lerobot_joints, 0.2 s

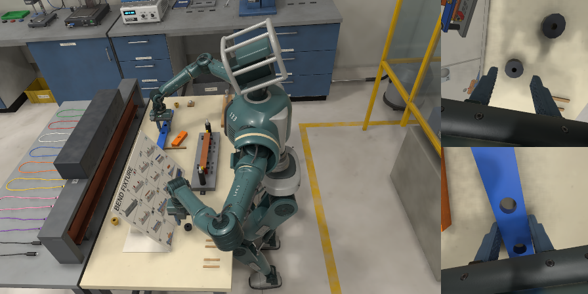R joints 93 48 -113 79 -82 69 -61, 527 -312 19, 0 4 -100, 100 1 0, 40. L joints 102 78 -118 132 -99 77 -35, 318 304 51, 0 1 -100, -100 0 0, 51. Torso joints 399. Base. Camera 54 1019 1099, 10 -73 -67, -99 -5 -9
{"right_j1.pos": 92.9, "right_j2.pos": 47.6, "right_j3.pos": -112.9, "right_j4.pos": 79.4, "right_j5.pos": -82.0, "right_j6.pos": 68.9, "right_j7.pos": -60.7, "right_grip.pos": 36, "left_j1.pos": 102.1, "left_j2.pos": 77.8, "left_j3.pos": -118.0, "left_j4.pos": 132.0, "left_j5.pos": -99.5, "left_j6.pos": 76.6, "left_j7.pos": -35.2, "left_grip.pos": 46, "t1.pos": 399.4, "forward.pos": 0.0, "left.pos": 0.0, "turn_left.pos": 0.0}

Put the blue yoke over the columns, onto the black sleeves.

{"right_j1.pos": 93.8, "right_j2.pos": 48.0, "right_j3.pos": -112.7, "right_j4.pos": 80.1, "right_j5.pos": -81.9, "right_j6.pos": 69.8, "right_j7.pos": -60.5, "right_grip.pos": 1, "left_j1.pos": 102.1, "left_j2.pos": 77.9, "left_j3.pos": -118.0, "left_j4.pos": 132.1, "left_j5.pos": -99.5, "left_j6.pos": 76.6, "left_j7.pos": -35.2, "left_grip.pos": 46, "t1.pos": 399.5, "forward.pos": -0.2, "left.pos": -0.1, "turn_left.pos": 0.0}
